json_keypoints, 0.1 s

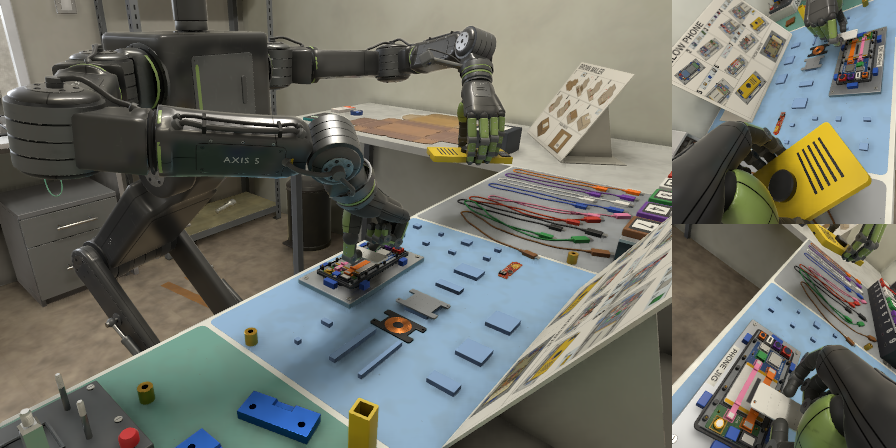R 489 -126 53, -5 2 -100, 19 98 1, 13, tips 17 27 107, 18 65 108, 6 45 63, -10 42 56, -22 41 52. L 525 230 145, -3 -1 -100, -53 85 0, 67, tips 16 -7 124, 21 -90 125, 4 -90 125, -13 -90 122, -27 -85 109. Base. Camera 784 -699 388, -48 78 -40, 85 52 1
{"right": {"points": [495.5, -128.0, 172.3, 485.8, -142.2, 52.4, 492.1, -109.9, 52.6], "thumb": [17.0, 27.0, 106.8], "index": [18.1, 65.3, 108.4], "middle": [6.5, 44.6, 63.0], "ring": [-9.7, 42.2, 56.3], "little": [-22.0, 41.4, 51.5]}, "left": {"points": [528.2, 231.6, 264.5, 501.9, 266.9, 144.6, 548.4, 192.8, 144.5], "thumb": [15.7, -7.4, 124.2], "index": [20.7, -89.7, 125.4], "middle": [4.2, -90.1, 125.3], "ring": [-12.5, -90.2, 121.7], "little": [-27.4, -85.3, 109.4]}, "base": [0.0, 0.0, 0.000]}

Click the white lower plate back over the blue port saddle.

{"right": {"points": [467.4, -144.9, 163.1, 457.5, -152.1, 43.3, 461.5, -132.5, 43.5], "thumb": [17.1, 34.8, 102.9], "index": [19.4, 56.3, 104.2], "middle": [6.5, 44.6, 62.9], "ring": [-9.8, 42.4, 56.0], "little": [-21.4, 40.6, 52.2]}, "left": {"points": [528.1, 231.6, 264.9, 506.0, 260.5, 145.0, 544.4, 199.2, 144.9], "thumb": [20.9, -69.4, 100.1], "index": [20.2, -53.7, 119.3], "middle": [3.9, -69.2, 122.4], "ring": [-11.7, -80.3, 121.1]}}
